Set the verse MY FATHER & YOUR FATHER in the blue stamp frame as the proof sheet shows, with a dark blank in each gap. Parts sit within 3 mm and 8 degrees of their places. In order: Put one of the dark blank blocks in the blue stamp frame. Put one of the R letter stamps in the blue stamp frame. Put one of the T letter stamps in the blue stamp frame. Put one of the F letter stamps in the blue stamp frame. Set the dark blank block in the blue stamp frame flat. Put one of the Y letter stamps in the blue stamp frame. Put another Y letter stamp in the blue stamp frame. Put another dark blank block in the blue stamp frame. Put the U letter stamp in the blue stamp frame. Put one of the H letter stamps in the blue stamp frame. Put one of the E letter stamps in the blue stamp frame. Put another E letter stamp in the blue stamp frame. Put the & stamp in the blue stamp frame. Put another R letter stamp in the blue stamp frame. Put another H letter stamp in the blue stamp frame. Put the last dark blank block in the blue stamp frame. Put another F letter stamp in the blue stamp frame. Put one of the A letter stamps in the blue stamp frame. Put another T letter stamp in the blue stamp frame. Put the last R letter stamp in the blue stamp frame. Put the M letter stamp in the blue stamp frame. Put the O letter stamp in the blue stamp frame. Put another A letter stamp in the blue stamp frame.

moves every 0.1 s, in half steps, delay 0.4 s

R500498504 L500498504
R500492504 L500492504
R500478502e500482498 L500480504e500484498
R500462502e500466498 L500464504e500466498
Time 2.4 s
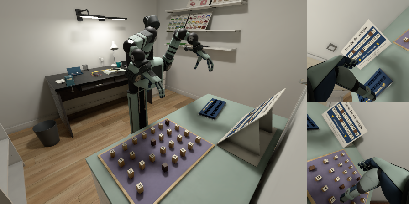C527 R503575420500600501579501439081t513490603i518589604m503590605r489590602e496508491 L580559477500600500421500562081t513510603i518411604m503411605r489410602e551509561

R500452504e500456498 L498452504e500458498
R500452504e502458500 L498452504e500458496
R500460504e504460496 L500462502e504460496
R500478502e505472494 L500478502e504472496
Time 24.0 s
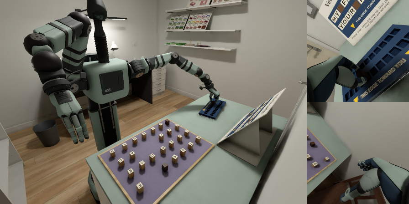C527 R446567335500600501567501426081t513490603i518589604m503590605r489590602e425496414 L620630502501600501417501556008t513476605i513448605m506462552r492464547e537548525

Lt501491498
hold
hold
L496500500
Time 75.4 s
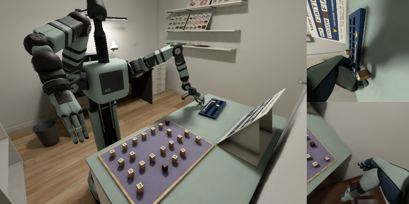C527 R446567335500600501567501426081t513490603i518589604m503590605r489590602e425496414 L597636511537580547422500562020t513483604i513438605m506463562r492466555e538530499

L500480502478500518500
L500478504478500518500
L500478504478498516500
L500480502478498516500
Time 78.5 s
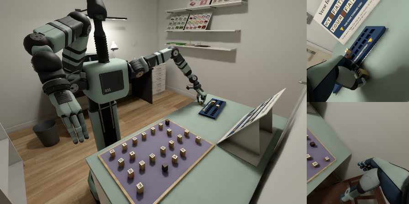C527 R446567335500600501567501426081t513490603i518589604m503590605r489590602e425496414 L598636513500600500424500565010t513476604i513444605m505463562r491466555e535538522

L498476500i502514495m500500497r500500498
L500454498i502515495r500500498
L505438491m500500497r500500498
L521436478500496500500
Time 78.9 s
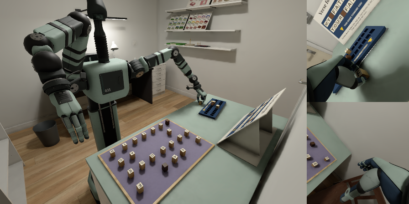C527 R446567335500600501567501426081t513490603i518589604m503590605r489590602e425496414 L598636513500600500424500565007t513474604i513447605m505463559r491466554e535538522

L536446466500494500500m500500498r500500498
L552464451500492500500
L558486446500492500500m500499498r500499498
L554502450500492498500
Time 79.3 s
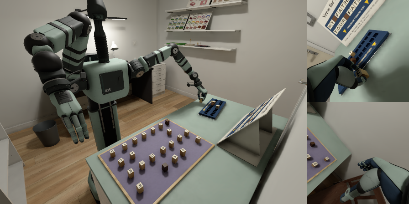C527 R446567335500600501567501426081t513490603i518589604m503590605r489590602e425496414 L599628512500600500424500565006t513474604i513447605m505463556r491466551e534532520

L541514460500492498500
L523528478r500499499
L507538493
L498532500
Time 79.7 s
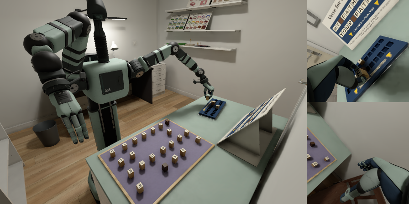C527 R446567335500600501567501426081t513490603i518589604m503590605r489590602e425496414 L608620504499600500422499562006t513474604i513447605m505463554r491466549e535531514

L496518500
L496506502
L498502502
hold
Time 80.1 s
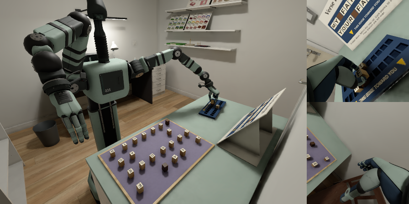C527 R446567335500600501567501426081t513490603i518589604m503590605r489590602e425496414 L616626497500600500419500559007t513474604i513447605m505462553r491464548e539538511

hold
hold
hold
hold
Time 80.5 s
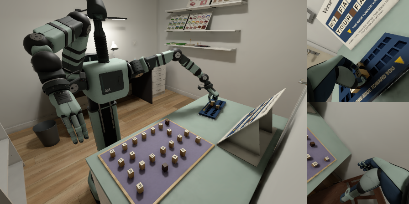C527 R446567335500600501567501426081t513490603i518589604m503590605r489590602e425496414 L615629497500600500419500559007t513474604i513447605m505462553r491464548e540540511

hold
hold
hold
L498498502509500493500
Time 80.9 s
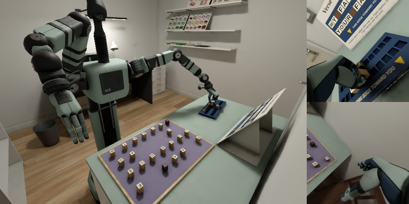C527 R446567335500600501567501426081t513490603i518589604m503590605r489590602e425496414 L615629497500600500419500559007t513474604i513447605m505462553r491464548e540540511

L496500504516500486500
L496498500520498484500
L496498502520498486500
L496498502511500489500
hold
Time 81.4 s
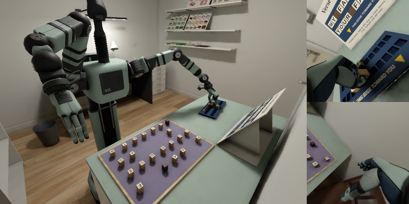C527 R446567335500600501567501426081t513490603i518589604m503590605r489590602e425496414 L616629497503600504419500559007t513474604i513447605m505462553r491464548e540540510

hold
hold
hold
L498500500
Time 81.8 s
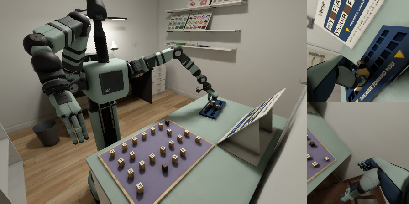C527 R446567335500600501567501426081t513490603i518589604m503590605r489590602e425496414 L615629498512598514419502558007t513474604i513447605m505462553r491464548e539535504

hold
hold
hold
hold
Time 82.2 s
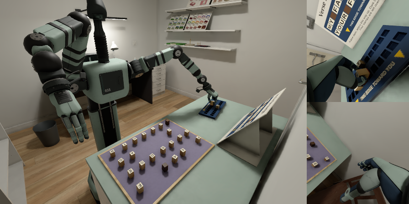C527 R446567335500600501567501426081t513490603i518589604m503590605r489590602e425496414 L615629498512598514419502559007t513474604i513447605m505462553r491464548e539535504

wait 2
L498488502e498496504
L496478502502500500500e494486503
L487472507504500496500
L474470515509500493500
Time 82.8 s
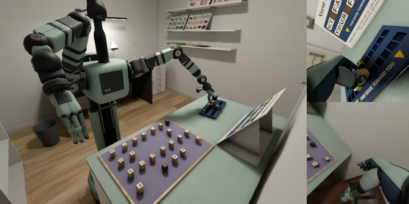C527 R446567335500600501567501426081t513490603i518589604m503590605r489590602e425496414 L615629498512598514419502558007t513474604i513447605m505462553r491464548e539535504

L459478526515500488500
L448488532520500484500
L442496536522500484500
L444504536522500484500
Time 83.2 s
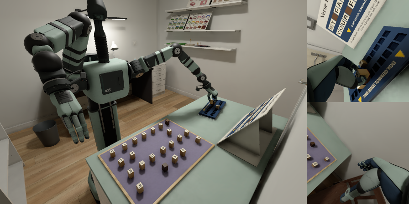C527 R446567335500600501567501426081t513490603i518589604m503590605r489590602e425496414 L614625499513598516419502558007t513474604i513447605m505462553r491464548e538532505

L448516534522500486500
L454530529519500488500
L470542519511502491500
L487546507504500496500
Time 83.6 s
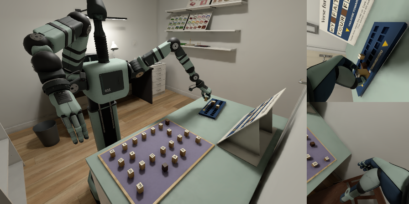C527 R446567335500600501567501426081t513490603i518589604m503590605r489590602e425496414 L604623506524593530419502559007t513474604i513447605m505462553r491464548e534523501

L496536502
L498522500500500500500
hold
hold
